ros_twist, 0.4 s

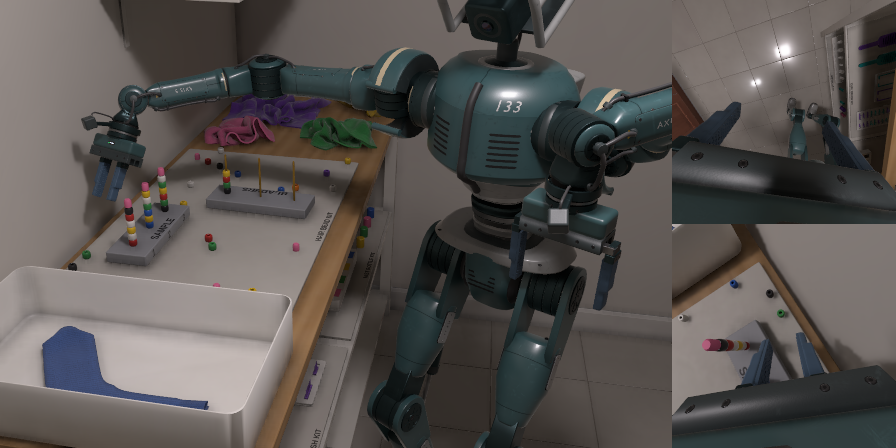R 475 -680 131, 53 8 -85, 15 -99 0, 33. L 428 311 278, 0 0 -100, 0 -100 0, 110. Base. Camera 1280 626 805, -69 -57 -46, -64 77 1

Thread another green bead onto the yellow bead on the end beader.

right_twist: {linear: {x: 0.149, y: 0.037, z: -0.123}, angular: {x: 0.01, y: -0.16, z: -0.33}}
right_gripper: {position: 0.033}
left_twist: {linear: {x: 0.000, y: 0.000, z: 0.000}, angular: {x: 0.00, y: 0.00, z: 0.00}}
left_gripper: {position: 0.110}
cmd_vel: {linear: {x: 0.000, y: 0.000}, angular: {z: 0.000}}
